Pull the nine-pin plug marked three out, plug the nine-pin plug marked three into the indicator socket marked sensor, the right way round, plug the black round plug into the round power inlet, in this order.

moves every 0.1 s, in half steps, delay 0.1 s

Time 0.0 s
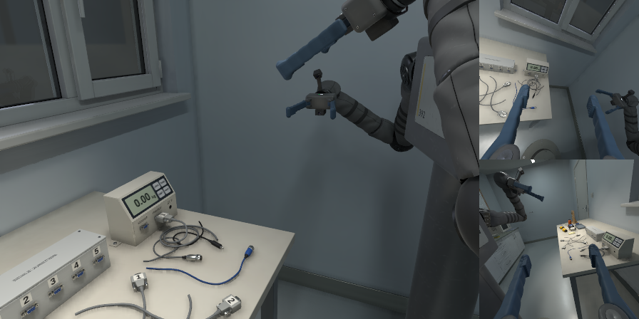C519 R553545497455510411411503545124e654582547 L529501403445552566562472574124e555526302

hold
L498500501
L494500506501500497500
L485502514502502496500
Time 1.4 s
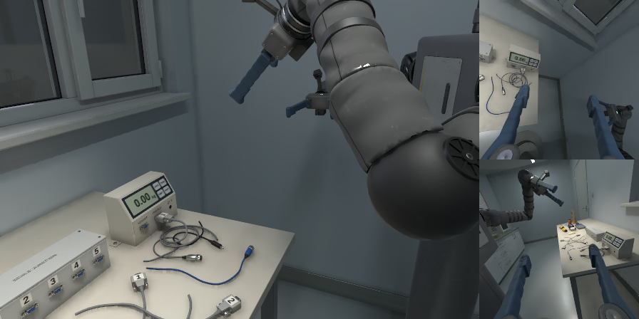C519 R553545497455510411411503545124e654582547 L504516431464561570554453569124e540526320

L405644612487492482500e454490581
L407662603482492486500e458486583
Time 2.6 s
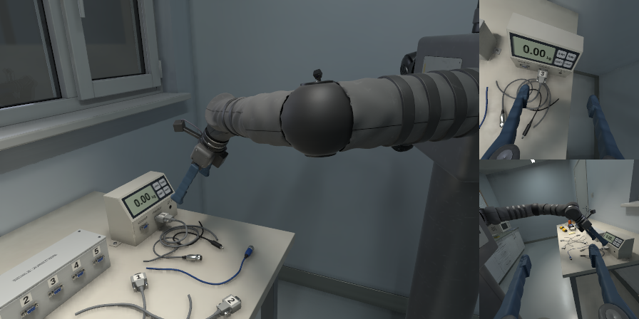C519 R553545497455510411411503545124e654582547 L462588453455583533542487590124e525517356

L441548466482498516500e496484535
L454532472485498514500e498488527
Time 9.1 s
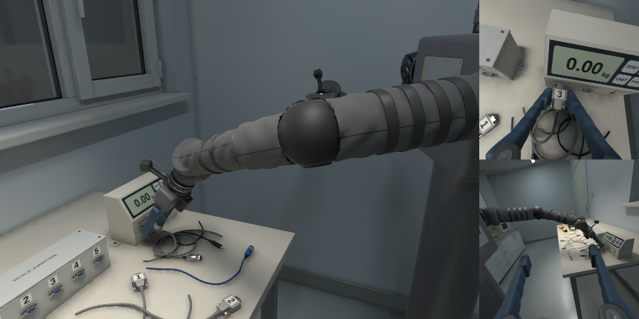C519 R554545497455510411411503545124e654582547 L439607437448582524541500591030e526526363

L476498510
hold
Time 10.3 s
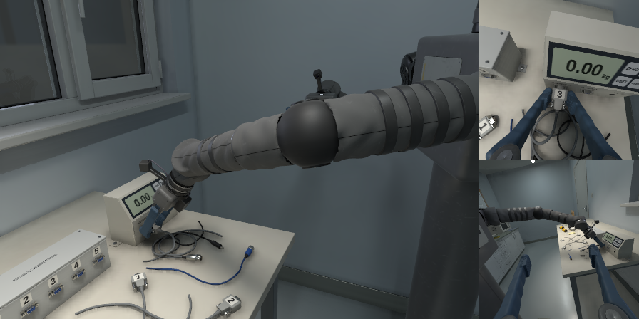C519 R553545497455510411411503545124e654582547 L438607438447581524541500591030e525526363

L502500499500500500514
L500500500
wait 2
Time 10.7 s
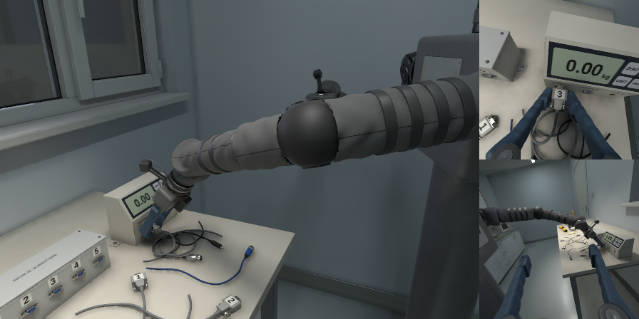C519 R553545497455510411411503545124e654582547 L438607438447581524541500591030e526526363

hold
hold
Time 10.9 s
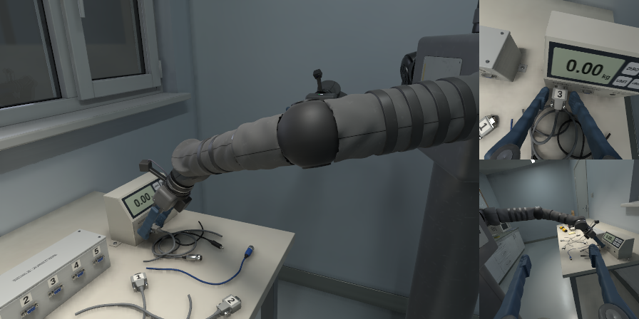C519 R553545497455510411411503545124e654582547 L438608437447581524541500591044e526526363

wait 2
L511484495
L522468491501498497500
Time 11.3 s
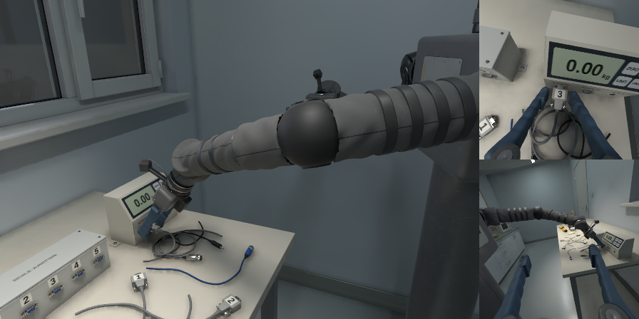C519 R553545497455510411411503545124e654582547 L439607437447581524541500591044e526525363

L526462489506488491500
L525468491510474482500
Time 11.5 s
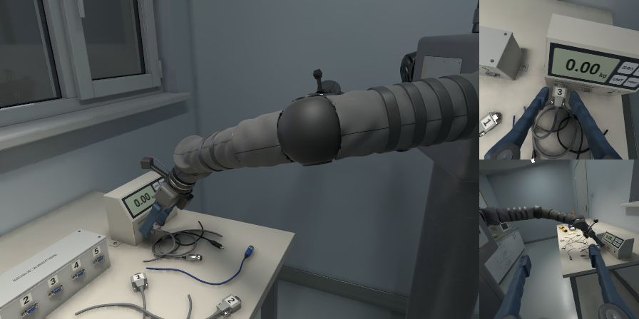C519 R553545497455510411411503545124e654582547 L441604436447581524540499592044e525523360

L524474492517454471500
L526476493520440464500
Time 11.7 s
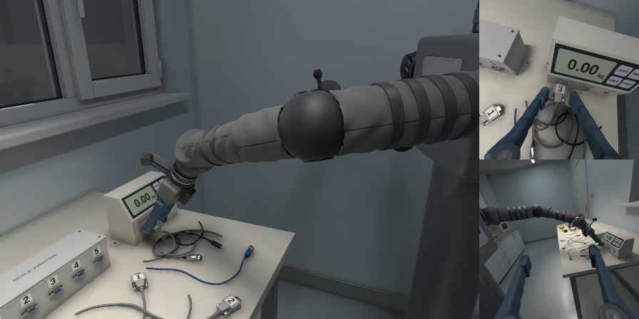C519 R553545497455510411411503545124e654582547 L443602436450584522530493595044e525521360

L531478493522430460500
L533478493521424461500
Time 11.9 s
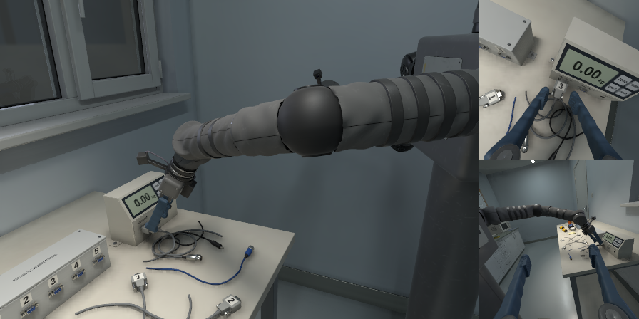C519 R553545497455510411411503545124e654582547 L445600435456588519510484598044e525520361

L535480492519422462500
L538480493515420464500
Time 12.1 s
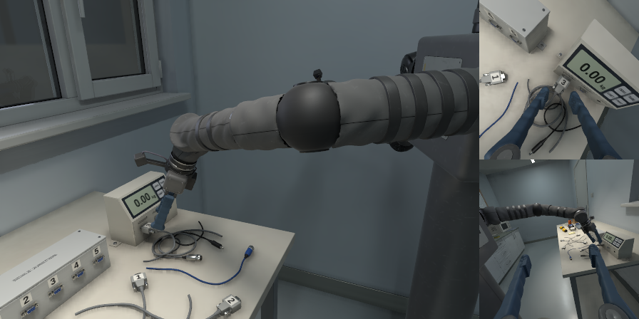C519 R553545497455510411411503545124e654582547 L447598435460590516493480598044e525519362

L542484492514420465500e497476530
L546486495509418466500e499476532
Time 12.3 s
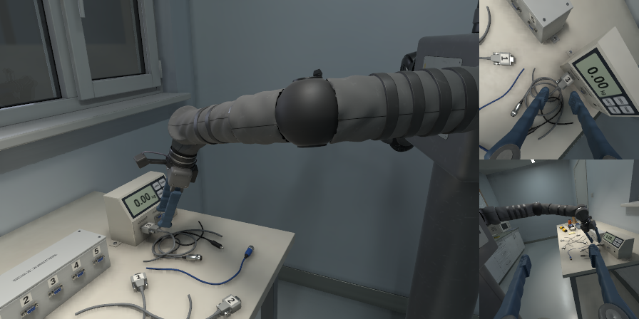C519 R553545497455510411411503545124e654582547 L451597434468594511463477590044e525517364

L550488493506418468500
L551488494504416469500
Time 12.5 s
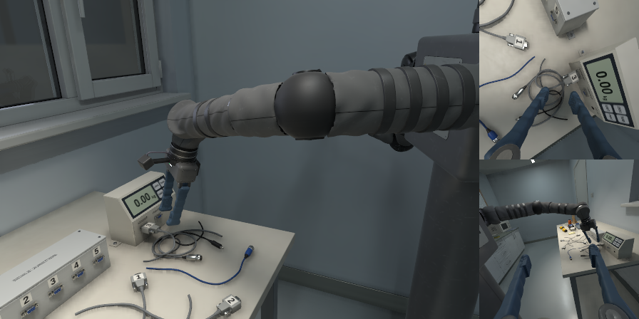C519 R553545497455510411411503545124e654582547 L455596433475596507442479579044e525515367

L555492494501416471500
L556494495498414475500
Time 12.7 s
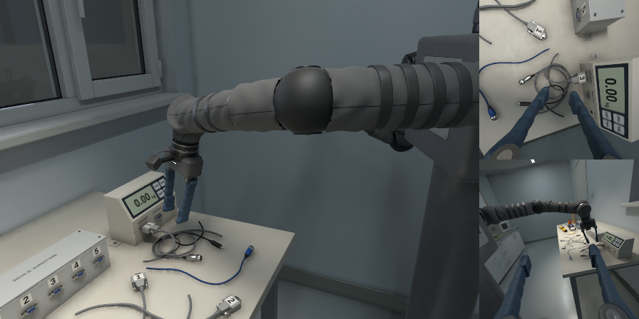C519 R553545497455510411411503545124e654582547 L459595433482598503423484562044e525514369

L556498495494414475500
L556500495492414476500
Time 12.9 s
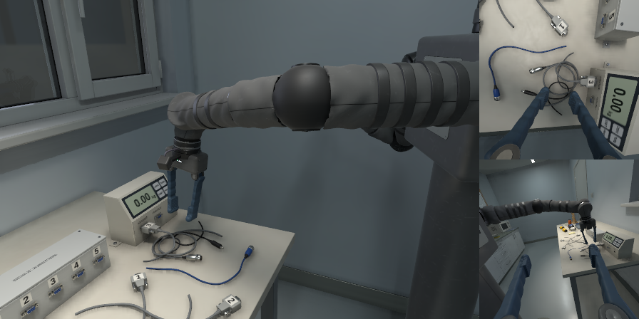C519 R553545497455510411411503545124e654582547 L464594432488599498410490542044e525514371

L556504495489414479500
L556506495488414481500
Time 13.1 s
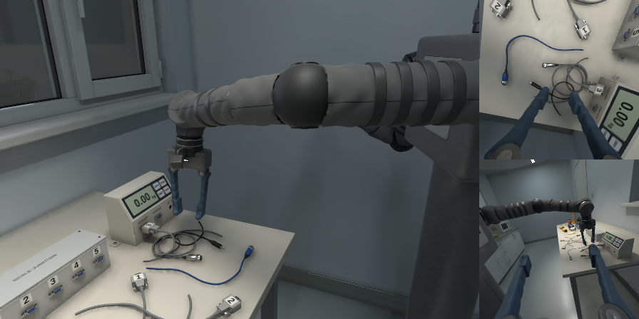C519 R553545497455510411411503545124e654582547 L468595432496600494402497519044e525514374

L556512495485414483500
L552516496480416484500
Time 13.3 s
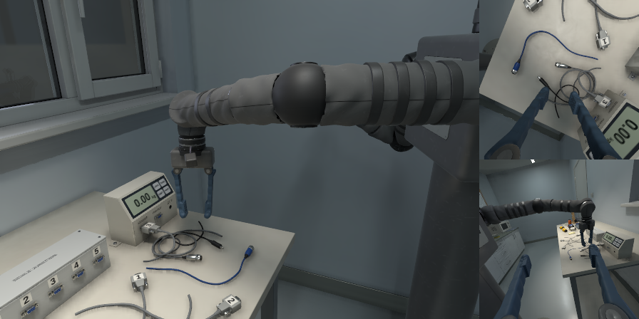C519 R553545497455510411411503545124e654582547 L473595432502599490400502495044e525514376

L547522496477416486500
L541526498474418488500
